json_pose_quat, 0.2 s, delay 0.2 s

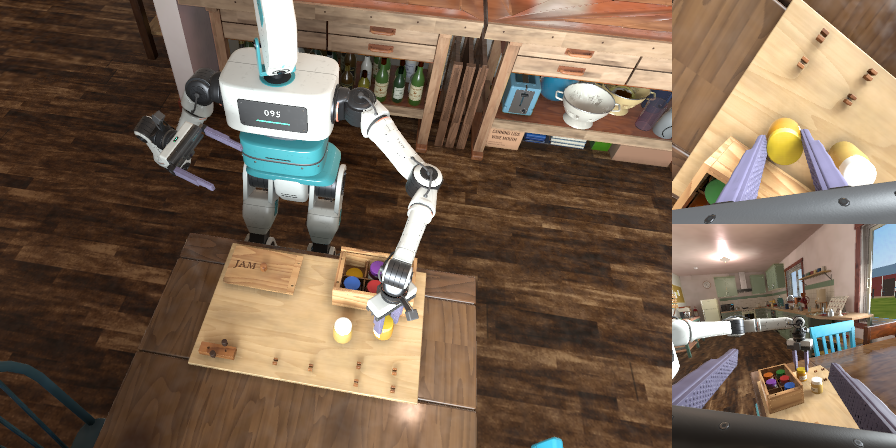R 337 -89 376, 31 95 -7, 92 -31 -25, 128. L 571 410 83, 0 0 -100, 71 -71 0, 47. Base. Camera 1217 353 1325, -61 -9 -79, -17 98 2
{"right": {"position": [0.337, -0.089, 0.376], "rotation": [0.467, -0.640, -0.354, -0.497], "gripper": 0.128}, "left": {"position": [0.571, 0.410, 0.083], "rotation": [0.001, -0.924, -0.382, -0.001], "gripper": 0.047}, "base": [0.000, 0.000, 0.000]}

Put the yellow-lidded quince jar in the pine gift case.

{"right": {"position": [0.336, -0.089, 0.376]}, "left": {"position": [0.567, 0.408, 0.153], "rotation": [0.000, -0.924, -0.382, -0.001], "gripper": 0.038}}
